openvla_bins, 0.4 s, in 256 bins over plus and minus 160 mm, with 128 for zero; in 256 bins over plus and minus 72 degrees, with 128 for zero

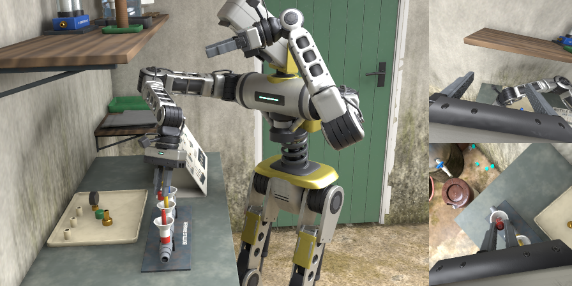R -149 134 1289, -12 99 2, -88 -12 45, 16. L -9 -231 1163, -95 30 7, -2 -27 96, 110. Base. Camera 1529, -3 -95 -32

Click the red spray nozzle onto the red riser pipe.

132 137 124 127 128 129 1 128 128 128 128 128 128 255 128 128 128
